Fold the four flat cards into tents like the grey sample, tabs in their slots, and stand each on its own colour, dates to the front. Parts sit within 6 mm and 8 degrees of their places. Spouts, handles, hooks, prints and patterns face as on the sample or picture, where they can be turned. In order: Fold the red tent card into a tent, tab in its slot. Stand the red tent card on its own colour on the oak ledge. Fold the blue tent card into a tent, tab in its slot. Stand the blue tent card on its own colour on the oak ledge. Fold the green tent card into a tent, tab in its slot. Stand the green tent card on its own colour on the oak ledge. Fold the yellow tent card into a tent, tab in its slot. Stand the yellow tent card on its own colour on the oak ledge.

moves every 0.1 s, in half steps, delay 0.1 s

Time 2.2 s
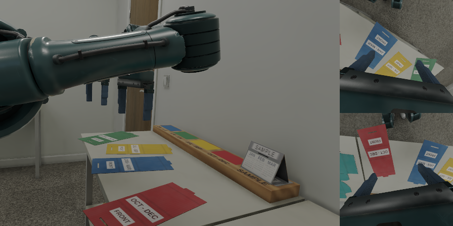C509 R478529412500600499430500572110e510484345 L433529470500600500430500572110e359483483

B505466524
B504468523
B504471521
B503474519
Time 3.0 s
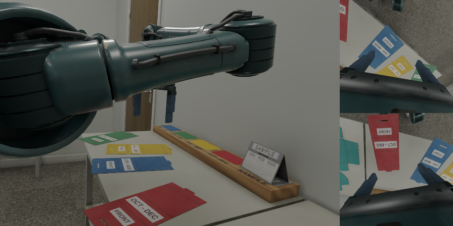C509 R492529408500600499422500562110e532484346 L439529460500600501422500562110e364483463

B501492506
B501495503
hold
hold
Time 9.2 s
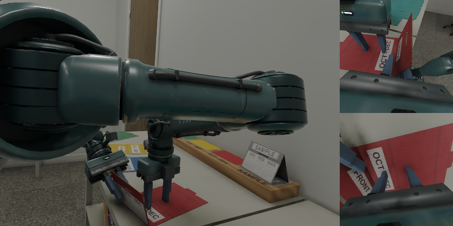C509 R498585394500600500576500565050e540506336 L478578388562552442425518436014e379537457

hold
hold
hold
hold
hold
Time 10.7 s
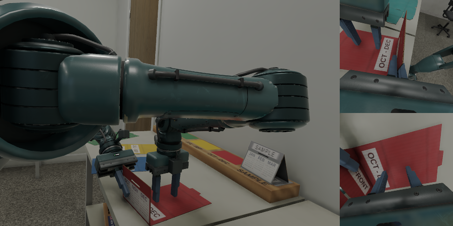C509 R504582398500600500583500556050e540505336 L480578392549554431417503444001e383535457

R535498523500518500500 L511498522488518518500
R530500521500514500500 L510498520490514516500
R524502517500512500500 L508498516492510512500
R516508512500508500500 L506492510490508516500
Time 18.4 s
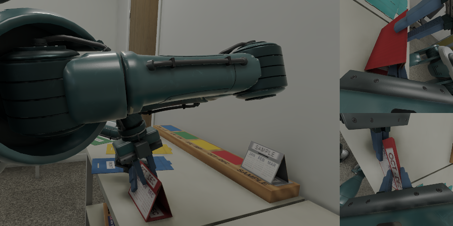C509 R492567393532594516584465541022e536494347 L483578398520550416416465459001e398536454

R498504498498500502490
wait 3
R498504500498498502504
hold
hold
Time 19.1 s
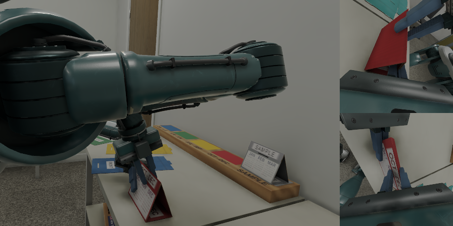C509 R492567393531594516584465541019e536494347 L483578398520550416415465459001e398536454

L502498500498498500512
R498504498
hold
hold
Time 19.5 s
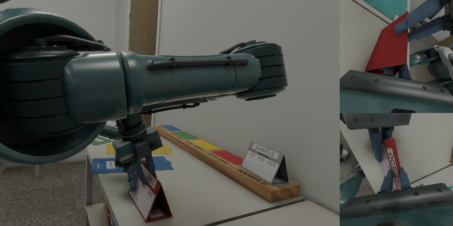C509 R492567393531594516584465541019e536494347 L483578398521550416416465459013e398536454

L498498504
L495486522
L489472546
L482458570
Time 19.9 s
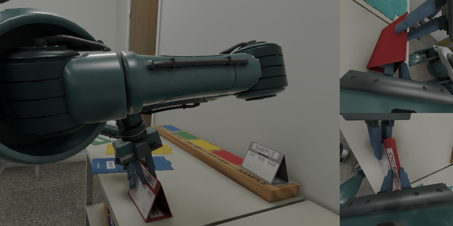C509 R492567393531594516584465541018e536494347 L482576401521550416416465459013e398536454

R502500500 L474452577502500498500
R506482504 L449460547506500488500
R516460508500502500500 L424476506511502478500
R534442511 L413492474515502470500
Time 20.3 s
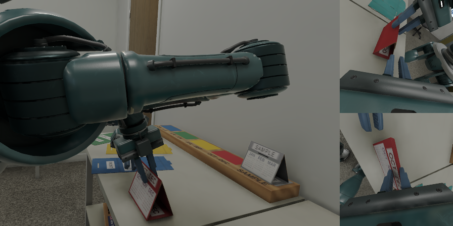C509 R493565394530594516584466541018e536493346 L474568413524551417414471458013e389531459

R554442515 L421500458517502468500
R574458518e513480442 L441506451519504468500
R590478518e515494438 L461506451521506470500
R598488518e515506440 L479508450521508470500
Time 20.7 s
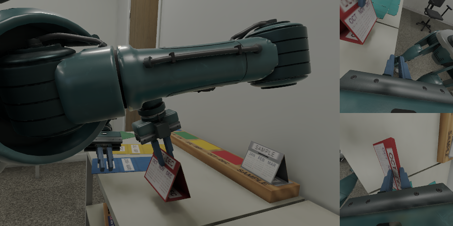C509 R505555397531594516585466541018e538488336 L460567404535555424410498457013e368530460

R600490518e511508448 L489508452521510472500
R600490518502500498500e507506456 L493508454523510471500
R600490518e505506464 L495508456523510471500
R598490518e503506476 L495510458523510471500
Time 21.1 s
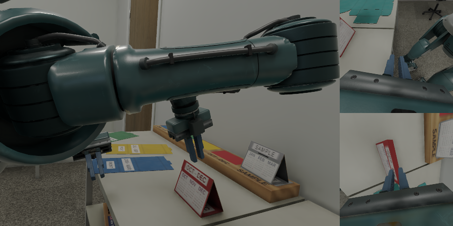C509 R527553400531594516584465540013e541490325 L457569394542559431410525465013e364531460

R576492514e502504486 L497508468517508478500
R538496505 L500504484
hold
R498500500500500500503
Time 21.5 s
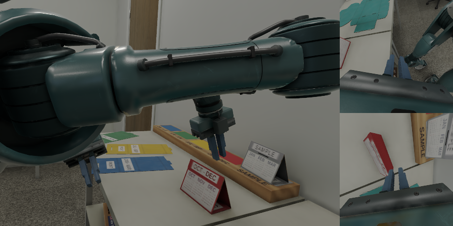C509 R539552402531594516584465540013e541491322 L457570389547559435412539472013e364531459

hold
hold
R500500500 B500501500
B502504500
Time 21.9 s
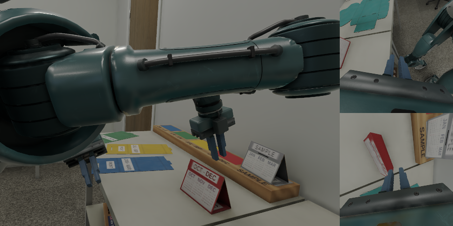C509 R539552402531594516585465540016e541491322 L457570389547559435412539472013e364531459

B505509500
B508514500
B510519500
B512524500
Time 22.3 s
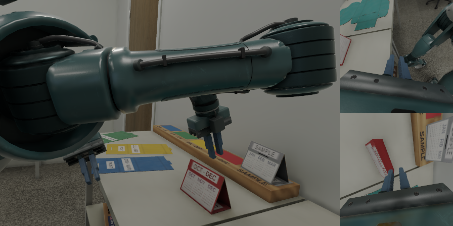C509 R537552407531594516585465540016e539491325 L455570393547560435412539472013e362531463

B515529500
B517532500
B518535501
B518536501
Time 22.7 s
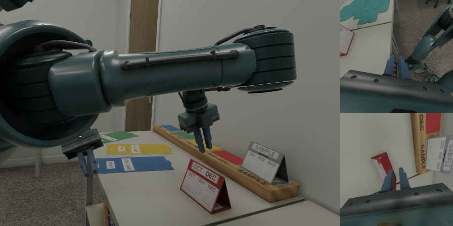C509 R531552419531594516584465540016e534491337 L449570406547559435412539472013e357531474

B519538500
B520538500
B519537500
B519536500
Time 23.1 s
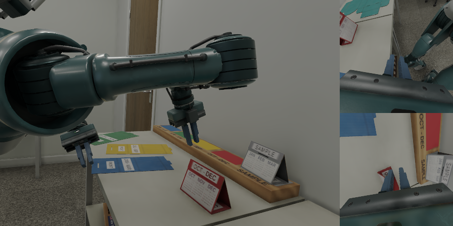C509 R524552435531594516584465541016e526491353 L441570422547559435412539472013e349531490

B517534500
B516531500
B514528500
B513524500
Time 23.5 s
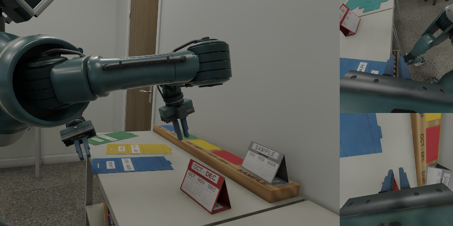C509 R517552450531594516584465541016e519491367 L434570436547559435412539472013e342531505

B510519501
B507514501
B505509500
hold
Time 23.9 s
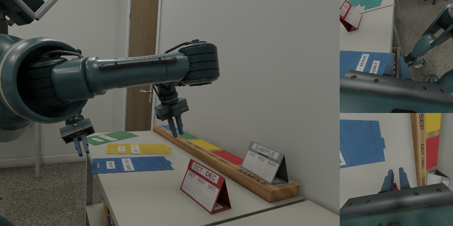C509 R513552457531594516584465541016e515491376 L430570444547559435412539472013e338531513

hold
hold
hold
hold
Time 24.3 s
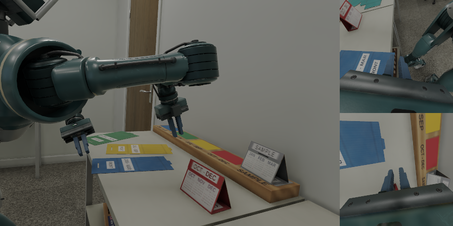C509 R513552458531594516584465541016e515491377 L431570444547559435412539472013e337531514

R507502476500498500529
R515502450
R524502423500498500500
R528502409500496500500
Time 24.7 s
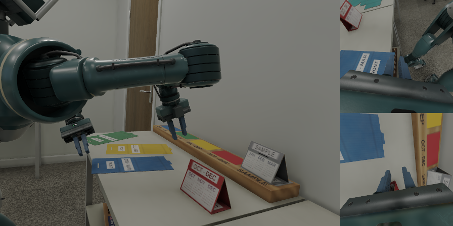C509 R515552451531594516584465541035e515492371 L430570444547559435412539472013e337531514

R530504399498494500500
R530504397498494500500
R530504399498496500500
R532504399500496500500
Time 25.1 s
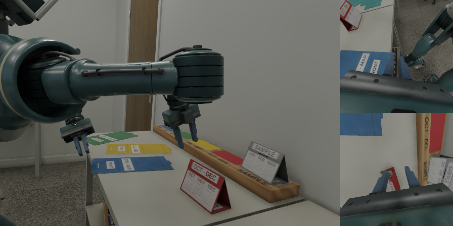C509 R521553430530594517582465545045e512498349 L430570444547559435412539472013e337531514

R532504399500496500500
R530504403500496500500
R524502419498496500500
R519502438498496500500
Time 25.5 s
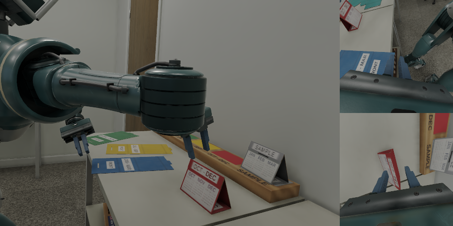C509 R527553410530594518581465547045e502506328 L430570444547559435412539472013e337531514

R511502464
hold
hold
hold
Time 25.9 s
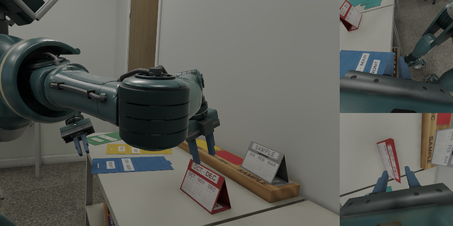C509 R529554403529594518580466549045e496509321 L430570444547559435412539472013e337531514

R504518504
R506536508500502500500
R508544510
R508544510500502500500
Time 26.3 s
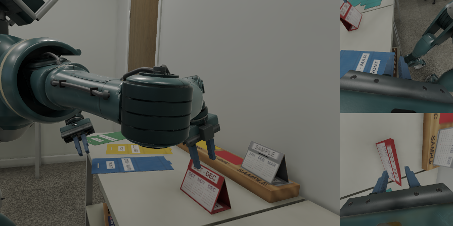C509 R530558404529594517581466548045e497509321 L430570444547559435412539472013e337531514

R508544510
R508540508500502500500
R504524506
hold
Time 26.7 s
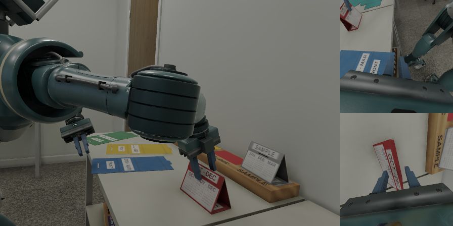C509 R532567406530594517581466547045e499508324 L430570444547559435412539472013e337531514

hold
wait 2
R502500500500500500497
hold
R500500500500500500497
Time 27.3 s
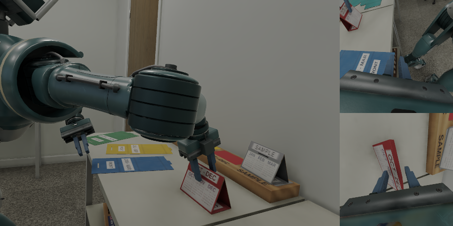C509 R532567406530594517581466547042e499508324 L430570444547559435412539472013e337531514

R498500500500500500497
hold
R500500500500500500497
hold
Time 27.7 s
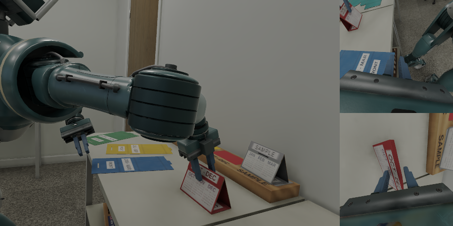C509 R532567406530594517581466547036e499508324 L430570444547559435412539472013e337531514

R500500500500500500497
hold
R500500500500500500497
hold
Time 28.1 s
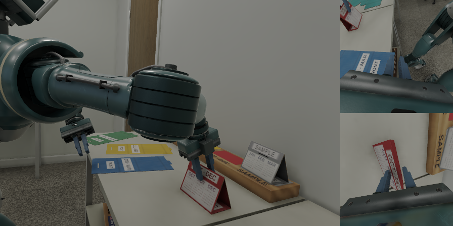C509 R532567406530594517581466547030e499508324 L430570444547559435412539472013e337531514

R500500500500500500497
hold
R500500500500500500497
hold
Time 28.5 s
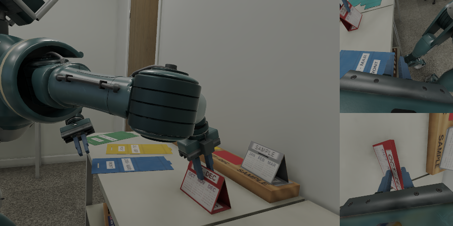C509 R532567406530594517581466547024e499508324 L430570444547559435412539472013e337531514

R500500500500500500497
hold
R500500500500500500497
hold
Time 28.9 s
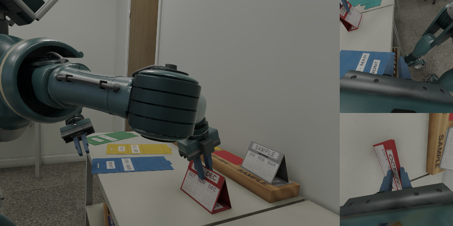C509 R532567406530594517581466547019e499508324 L430570444547559435412539472013e337531514

R500500500500500500497
hold
hold
R500500500500500500497
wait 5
R506478504
R514454510
R519442532500502500500
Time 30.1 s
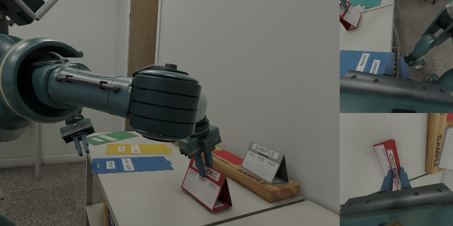C509 R533564407530594517581466547018e499508324 L430570444547559435412539472013e337531514

R521444556
R520458580500502500500
R516476594500504500500e548458591 Le500500500
R514488602
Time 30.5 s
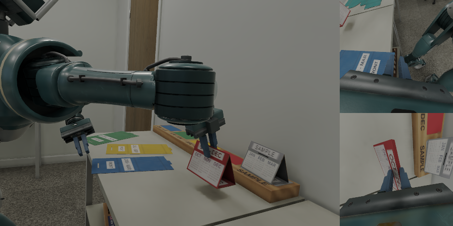C509 R537555419530594517582466546018e506504334 L430570444547560435412539472013e337531514

R516484604500504498500
R512488602500504500500
R512488602500504500500
R514488602500504500500
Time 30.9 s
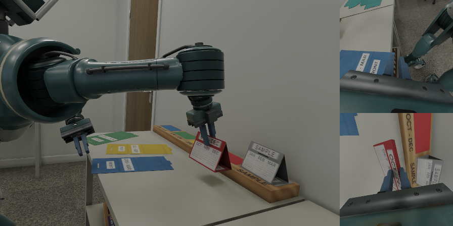C509 R540552441530594515583466544018e514495356 L430570444547560435412539472013e337531514

R514488598502504500500
R512488582e498480580
R509490562502502500500e495486564
R505492534
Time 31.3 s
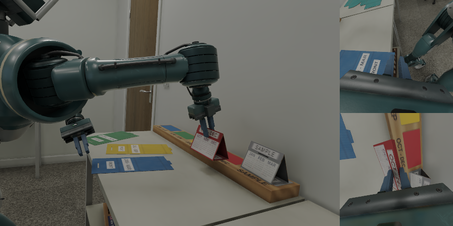C509 R543550460530594515584466542018e515491376 L430570444547560435412539472013e337531514

R500500512
hold
hold
R522502509
R546504521
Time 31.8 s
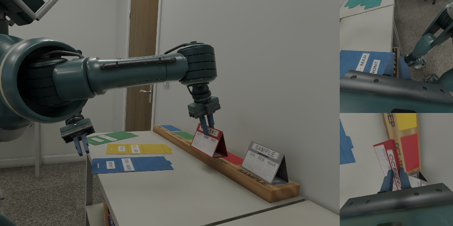C509 R543549463530594515585466541018e515491381 L430570444547559435412539472013e337531514

R567506530
R575508534500500502500
R579508538
R577508536
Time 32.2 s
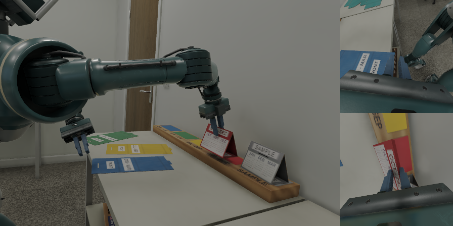C509 R557551469529595514585467541018e513494394 L430570444547560435412539472013e337531514

R559516529502498500500
R536524517
R518528508
R508524504
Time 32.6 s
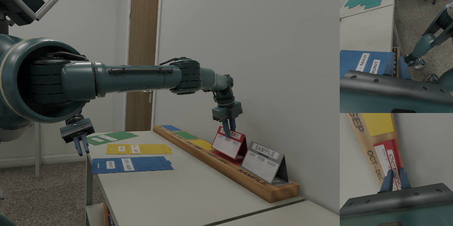C509 R568555474528595515585468541018e509499404 L430570444547560435412539472013e337531514

R502514500
hold
hold
hold
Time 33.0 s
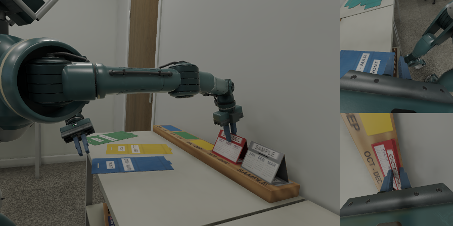C509 R568558474529595515585467541018e510500404 L430570444547559435412539472013e337531514

R500502500
R500504500
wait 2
R500504500500500502532 L500500500500500500517
hold
R500500502500500500500
